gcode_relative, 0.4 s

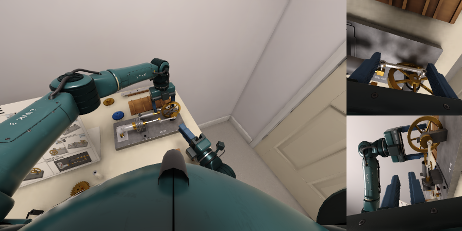R 396 -34 134, 81 58 7, 8 1 -100, 17. L 564 46 75, -11 -4 -99, 40 -92 -1, 84. Base. Head 0 50. Camera 106 0 560, 64 0 -77, 0 -100 0

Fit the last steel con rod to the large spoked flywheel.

T1 G91 G1 X0.0 Y0.0 Z0.0 A0.0 B0.0 C0.0 S17.7
T2 G91 G1 X-1.9 Y-0.9 Z-0.4 A0.3 B0.2 C0.2 S73.8
